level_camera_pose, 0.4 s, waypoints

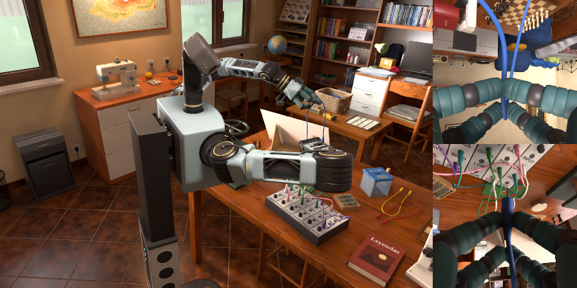R 354 677 1063, 16 76 63, -92 -11 37, 5, tips 19 -8 131, 19 13 131, -19 5 130, -19 -5 130. L 388 443 1156, 80 50 -32, 37 0 93, 0, tips 19 4 109, 19 -7 110, -19 -6 129, -19 7 129. Base. Camera 1730, 0 47 88, 100 0 0
R589669516516576563408489537005t500500500i500500500m500500500r500500500 L597611539580550468537500593000t500500500i500500500m500500500r500500500 B500500500

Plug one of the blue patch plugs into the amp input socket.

R589669516515576563408489537000t500517491i500476488m500480488r500520488 Lt500486488i500521478m500503499r500496499 B507484519
